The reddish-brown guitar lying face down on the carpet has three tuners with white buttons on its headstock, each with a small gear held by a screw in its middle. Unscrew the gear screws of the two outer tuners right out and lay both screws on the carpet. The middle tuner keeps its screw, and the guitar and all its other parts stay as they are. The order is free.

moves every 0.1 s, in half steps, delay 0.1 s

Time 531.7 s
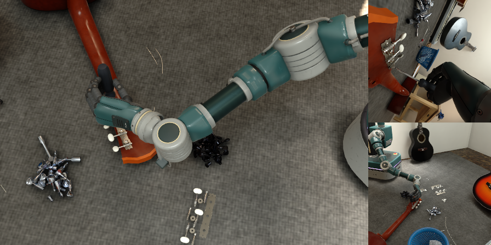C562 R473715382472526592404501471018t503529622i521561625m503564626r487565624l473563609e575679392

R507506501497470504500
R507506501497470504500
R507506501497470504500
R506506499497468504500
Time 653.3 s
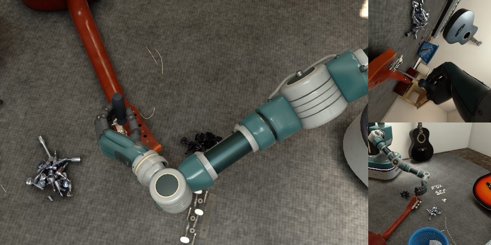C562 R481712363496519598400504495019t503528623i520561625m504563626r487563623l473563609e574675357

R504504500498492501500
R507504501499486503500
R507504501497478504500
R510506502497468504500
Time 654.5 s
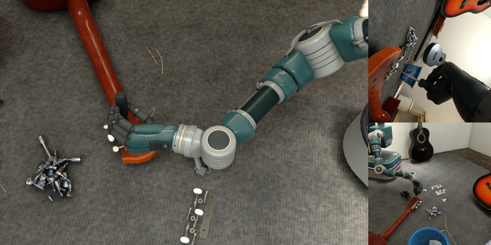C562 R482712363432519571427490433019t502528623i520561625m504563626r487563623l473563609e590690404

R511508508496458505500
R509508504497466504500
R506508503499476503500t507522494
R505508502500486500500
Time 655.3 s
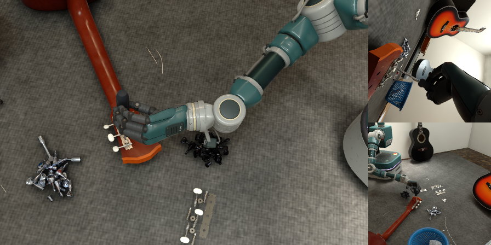C562 R483712364415517551447486416019t503528623i520561625m504563626r487563623l473563609e592685418

R499490498503514496500
R494490494504530495500
R493492490505548493500
R490494489506560490500
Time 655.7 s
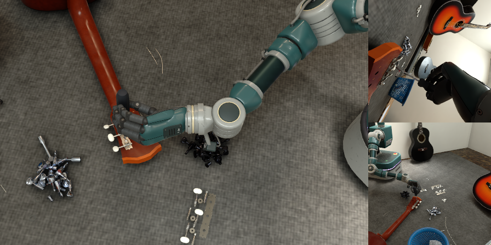C562 R483710364424519563435490425019t504528623i521561625m504563626r487562623l473563609e590688409

R490496489505564488500
R488496490505564488500
R487496493504562491500
R487494493505560493500
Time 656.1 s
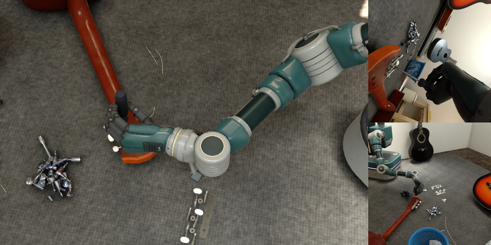C562 R482711364461521590408499461019t504528623i521561625m504563626r487562623l473563609e583688381

R489496497505552493500
R491498496503540494500
R497500499503524496500
Rt504523493m500494498r500495498
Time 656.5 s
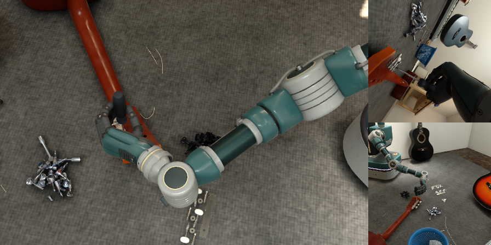C562 R481711363495519598400504494019t504528623i521561625m504563626r487562623l473563609e574676359

hold
hold
hold
R501496502
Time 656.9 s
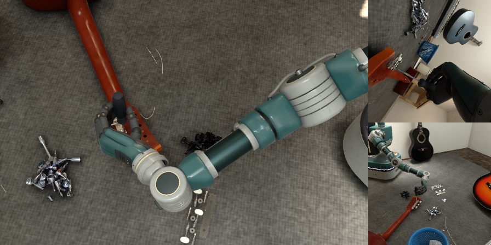C562 R481711363496519598400505495019t504528623i521561625m503563626r487562623l473563609e574675358

R499494503
R496492509
R493492517497498499500
R489496531497496499500
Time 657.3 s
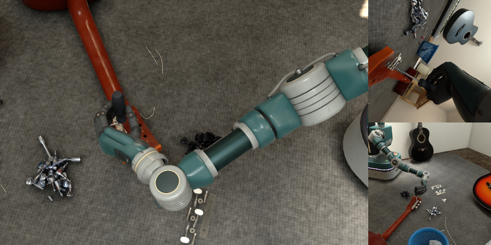C562 R480710364496519598400505495019t504528623i521561625m503563626r487562623l473563609e574676360

R485498540497494499500
R483502545497494499500
R482504548496494500500
R483508545496494500500
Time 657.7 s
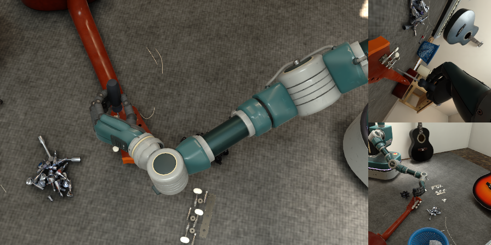C562 R477711372493522597401505491019t504528623i521561625m503563626r487562623l473563609e574679368

R485508540496494500500
R490510528497494499500
R494508519
R497506508t504523493m501494498r501496499
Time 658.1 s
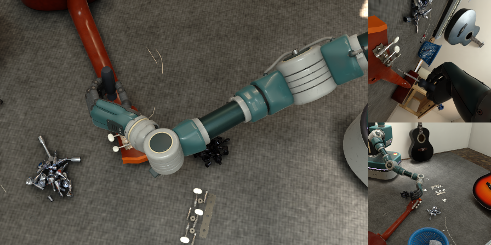C562 R474713380489524596401506487019t504528623i521561625m503563626r487562623l473563609e575680373

hold
hold
hold
hold
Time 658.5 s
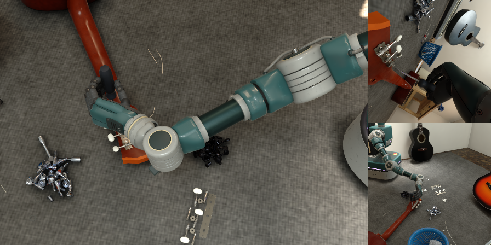C562 R473714380489524596401506487019t503528623i521561625m504563626r487563623l473563609e574680373

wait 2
R500500496
R499500494
R499500494
hold
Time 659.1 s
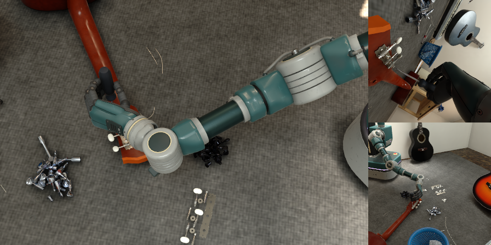C562 R473714380489524596401506487019t503528623i521561625m504563626r487563623l473563609e574679372

hold
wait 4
R501500502
hold
R500502500
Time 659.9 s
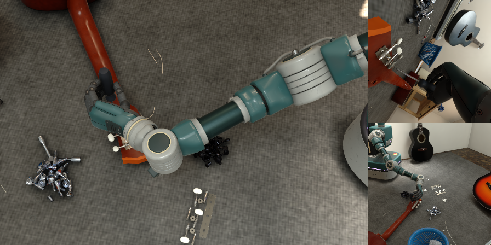C562 R473715380489524596401506487019t503528623i521561625m504563626r487563623l473563609e574679372

R502502499
R502504499
R502504499499500503500
R502504499t506522494i500490497r500494498
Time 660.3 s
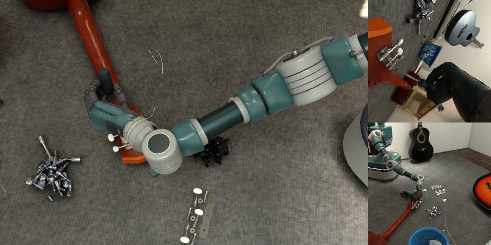C562 R473715380488524596401505487019t502528623i521560625m504563626r487564623l473563609e574679371

hold
hold
R504504500499496498500
R504504500500492500500t507523494i500491497m500494498e509514525
R506504499498486501500e515522542
